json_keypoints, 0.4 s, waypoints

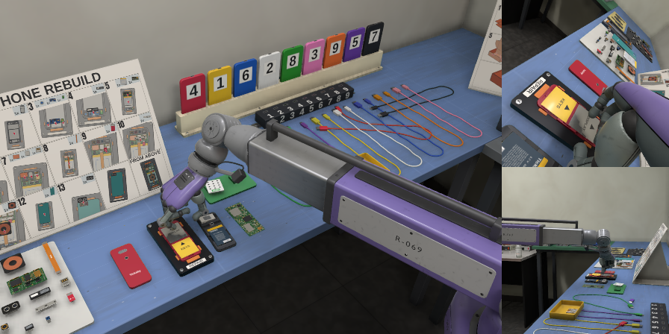R 687 -188 31, -2 -3 -100, 65 76 -3, 20, tips 16 21 105, 16 76 105, 6 36 86, -9 32 78, -18 32 70. Base. Camera 363 553 851, 18 -75 -63, -96 -26 3
{"arm": {"points": [689.6, -184.8, 150.8, 674.3, -203.3, 31.5, 700.3, -173.0, 30.2], "thumb": [16.4, 21.0, 105.2], "index": [16.5, 75.9, 105.1], "middle": [6.4, 35.9, 86.3], "ring": [-8.5, 31.7, 78.0], "little": [-18.3, 32.3, 70.1]}, "base": [0.0, 0.0, 0.000]}

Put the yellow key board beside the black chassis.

{"arm": {"points": [671.4, -140.4, 145.9, 656.5, -158.1, 26.4, 682.5, -127.8, 25.4], "thumb": [16.4, 21.2, 105.2], "index": [16.4, 75.4, 105.2], "middle": [6.4, 36.0, 87.4], "ring": [-8.5, 30.7, 78.0], "little": [-18.3, 32.3, 71.2]}, "base": [0.1, 0.1, 0.000]}
